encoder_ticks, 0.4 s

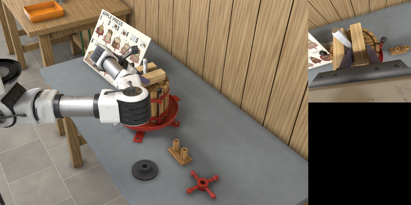R joints 43 94 -96 128 -138 81 92, 761 132 248, 73 0 -68, 0 -100 -1, 44. Torso joints 683. Base. Camera 161 -899 1048, 42 67 -61, 85 -53 0
2540,3115,958,3500,475,2969,3089,44,683,0,0,2048

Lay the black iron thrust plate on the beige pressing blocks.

2547,3127,981,3502,498,2972,3078,44,683,0,0,2048
